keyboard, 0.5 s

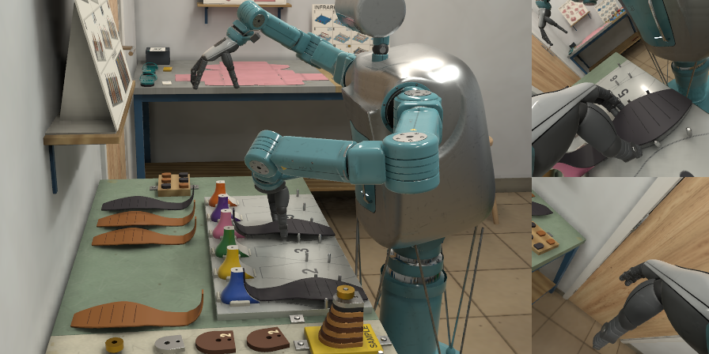R -138 392 1978, 0 100 0, -99 0 -12, 96, tips 15 -12 123, 24 105 124, 6 106 125. L 42 567 1362, 15 99 3, 11 1 -99, 65, tips 15 -3 124, 24 -86 125, 7 -81 125. Base. Camera 602, 1 32 95, 100 -2 0

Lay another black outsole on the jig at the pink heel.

L> a2 f4 w1 k1 e2 j9 x15
